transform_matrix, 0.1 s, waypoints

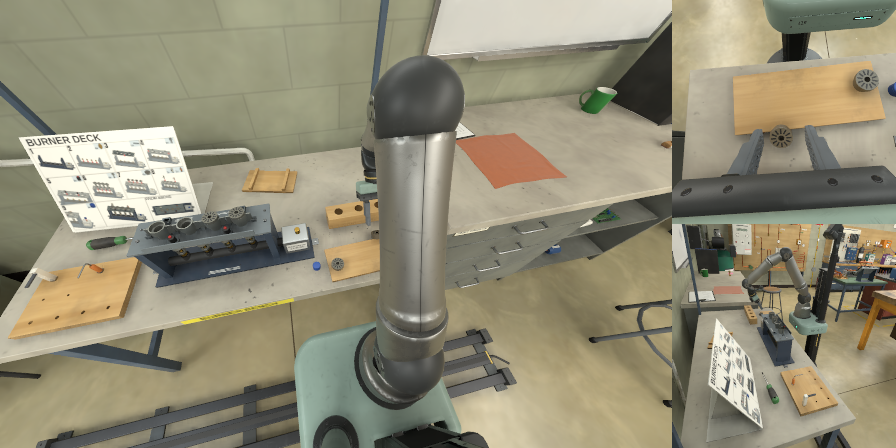R 401 -77 89, -50 0 -87, -1 100 1, 49. Base. Camera 6 135 635, 59 -12 -80, -20 -98 0
matrix: -0.867 -0.013 -0.498 0.401 -0.016 1.000 0.001 -0.077 0.498 0.009 -0.867 0.089; gripper: 0.049
base: 0.000 0.000 0.000

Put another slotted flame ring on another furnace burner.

matrix: -0.865 -0.025 -0.501 0.401 -0.024 1.000 -0.009 -0.083 0.501 0.004 -0.866 0.075
